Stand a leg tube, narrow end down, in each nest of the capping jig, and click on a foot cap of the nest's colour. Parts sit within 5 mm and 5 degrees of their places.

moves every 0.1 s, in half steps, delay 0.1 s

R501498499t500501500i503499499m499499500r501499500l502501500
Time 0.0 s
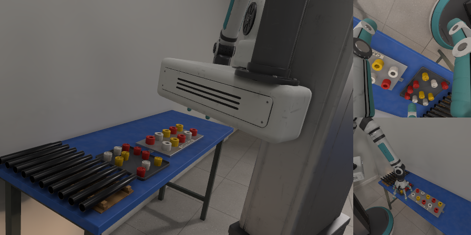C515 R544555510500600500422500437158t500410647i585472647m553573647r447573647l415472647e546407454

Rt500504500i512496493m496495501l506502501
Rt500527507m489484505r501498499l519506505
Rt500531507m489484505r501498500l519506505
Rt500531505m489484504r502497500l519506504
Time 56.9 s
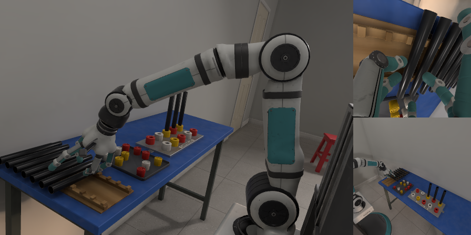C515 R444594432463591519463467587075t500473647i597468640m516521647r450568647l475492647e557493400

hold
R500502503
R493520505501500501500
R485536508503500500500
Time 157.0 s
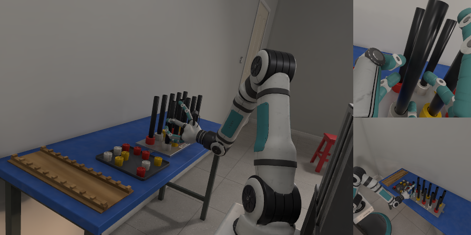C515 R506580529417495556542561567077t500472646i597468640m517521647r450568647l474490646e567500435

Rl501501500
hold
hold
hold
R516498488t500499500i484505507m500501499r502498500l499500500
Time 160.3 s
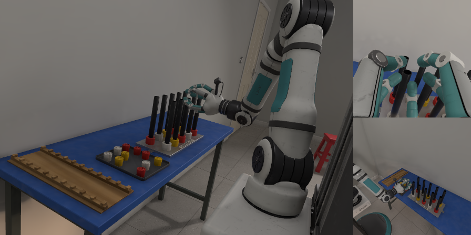C515 R520541519417495556542561567038t500473646i526492647m516522647r484522647l474492646e573466419

R501456499e500458503
R500456500e500458500
R500458500e500460503
R500460500e500460503
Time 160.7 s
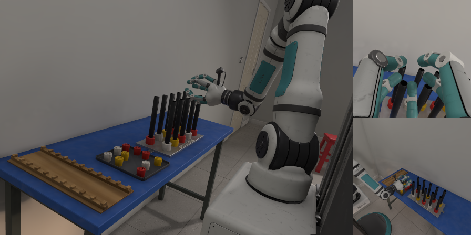C515 R520531519417495556542561567039t500473646i527492647m516522647r484522647l474492646e573456419

R500464500e500462508
R501474499e501468511
R501486499e500482508
Re500496503
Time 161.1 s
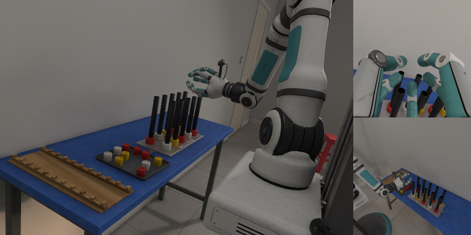C515 R520526519417495556542561567039t500473646i527492647m516522647r484522647l474492646e573449421

hold
hold
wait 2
B501498500
B502491500
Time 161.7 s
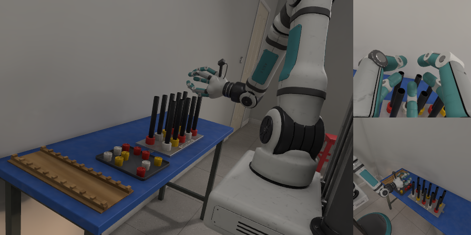C515 R520526519417495556542561567039t500473646i527492647m516522647r484522647l474492646e573449421

B504481501
B507471501
B509463501
B510455502
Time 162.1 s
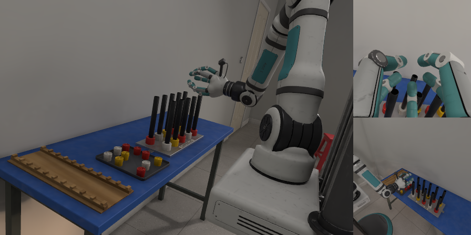C515 R523525528417495556542561567039t500473646i527492647m516522647r484522647l474492646e576449432

B512449502
B513444502
B514440502
B514436502
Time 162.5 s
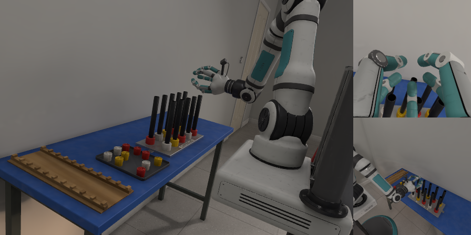C515 R527525548417495555542561568039t500473646i527492647m516522647r484522647l474492646e581449450

B515435502
B515435503
B515436503
B514438502
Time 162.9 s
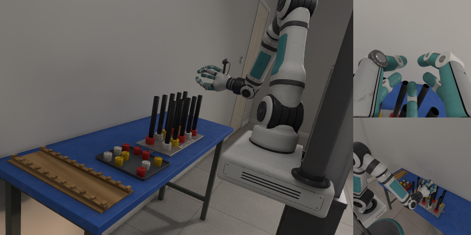C515 R535526579416495555541561568039t500473646i527492647m516522647r484522647l474492646e590449485

B513442502
B512447502
B511453501
R498498496 B509460501
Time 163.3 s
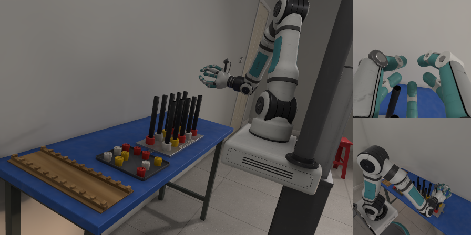C515 R541526604416495554540561568039t500473646i527492647m516522647r484522647l474492646e596449509

B507468501
B505477501
B503486501
hold
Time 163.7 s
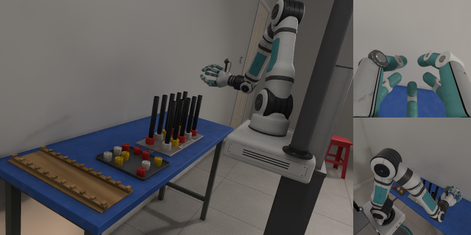C515 R544526617416495554540561568039t500473646i527492647m516522647r484522647l474492646e599449520

hold
R503496494 B500500500
R515494484503496497500
R524490468508490494500
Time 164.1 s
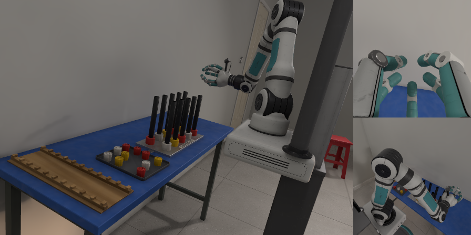C515 R544525616416495553540560569039t500473646i527492647m516522647r484522647l474492646e599449519

R517482448514484491500
R502476435518478486500
R486476431520476483500
R477478433520474483500
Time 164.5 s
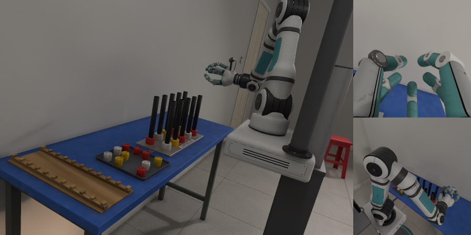C515 R547522606410497544536551578039t500473646i527492647m516522647r484522647l474492646e600447512

R468478437519474485500
R463480437519474485500
R459482438520474483500
R457484440520474483500
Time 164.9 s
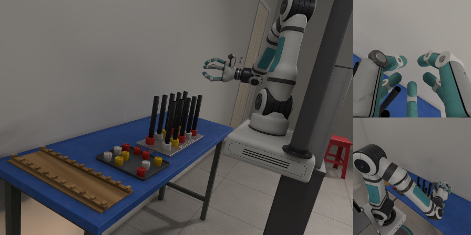C515 R540518591403504526525534591039t500473646i527492647m516522647r484522647l474492646e600446501

R456486441522474485500
R455488443519474485500
R453490444519476485500
R452490446520476483500
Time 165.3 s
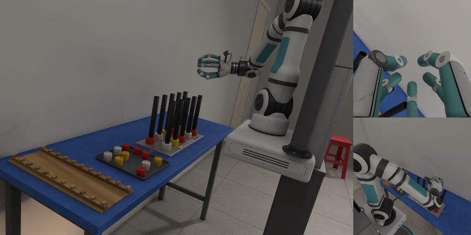C515 R528515575401515506508515599039t500473646i527492647m516522647r484522647l474492646e601446489

R452492446520474483500
R450496445519474485500
R449498446519476485500
R448500448520476483500
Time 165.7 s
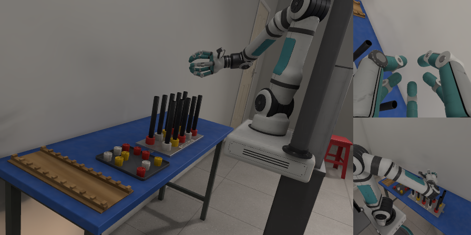C515 R517514562404527491490499600039t500473646i527492647m516522647r484522647l474492646e604447484

R448502448520474483500
R449506449519474485500
R448508450519476485500
R446512449519476485500
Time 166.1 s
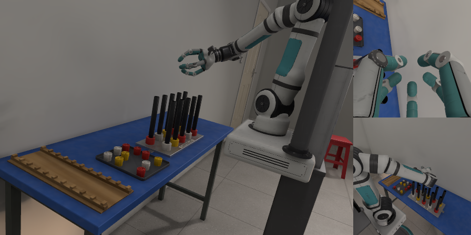C515 R505516550412541478470486595039t500473646i527492647m516522647r484522647l474492646e607447484

R446516449522476485500
R446518452522476485500
R449520452519474485500
R449526455519474485500
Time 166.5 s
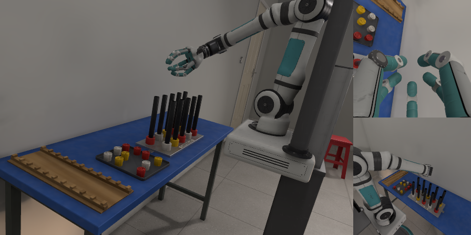C515 R495519540421554472454477586039t500473646i527492647m516522647r484522647l474492646e607446488

R451530456519476485500
R451534456519476485500
R452538457520476483500
R455542460520476483500
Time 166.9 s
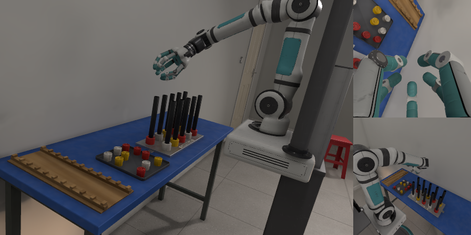C515 R482528528436569466433472569039t500473646i527492647m516522647r484522647l474492646e598446497

R458546463519476485500
R461550465519476485500
R464554468519476485500
R466558469521476486500
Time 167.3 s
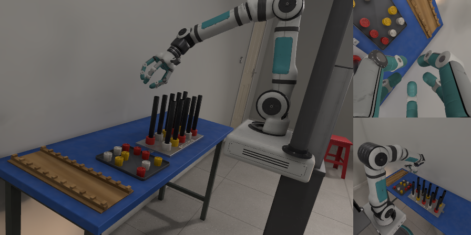C515 R474538521450580467420472553039t500473646i527492647m516522647r484522647l474492646e589447501

R470562473521476486500
R473564476520476483500
R476566479520476483500
R479568481519476485500
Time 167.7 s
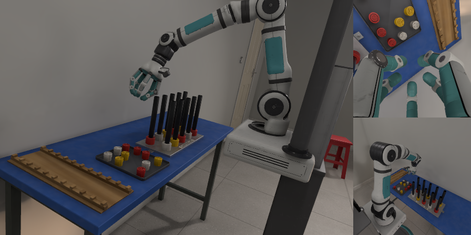C515 R466554514469591474407477530039t500473646i527492647m516522647r484522647l474492646e571451504

R484568485519476485500
R488570486521474486500
R491570489521476486500
R491572492520476483500
